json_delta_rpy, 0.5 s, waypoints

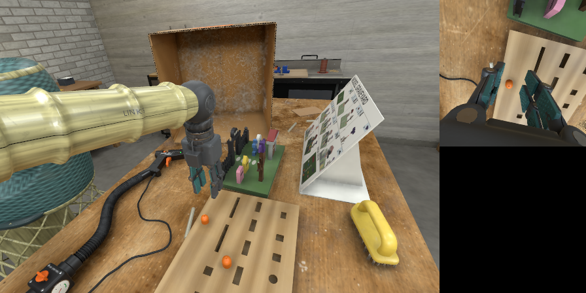R 667 -248 109, 1 1 -100, 88 -47 0, 39. Base. Camera 706 -678 479, 0 86 -51, 100 -5 -8

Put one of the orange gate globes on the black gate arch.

{"arm": {"position": {"x": -15.5, "y": -39.9, "z": -26.4}, "rotation": {"roll": -0.3, "pitch": 0.2, "yaw": 0.0}}}
